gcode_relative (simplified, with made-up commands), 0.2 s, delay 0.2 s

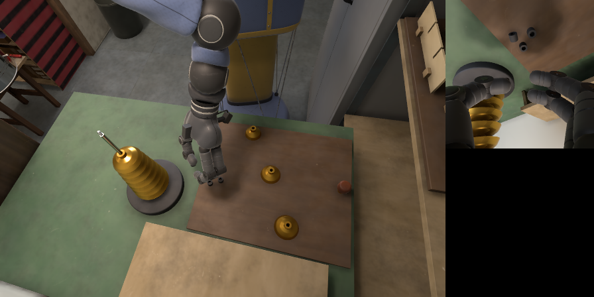R 782 -219 1041, 37 -26 -89, 80 58 16, 25, tips 0 -24 159, 15 23 160, -15 23 160. Base. Camera 1039 -102 1624, -47 -7 -88, 5 99 -10

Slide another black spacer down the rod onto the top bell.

G91 G1 X0.8 Y1.2 Z-23.2 A0.0 B0.1 C-0.8 S24.6
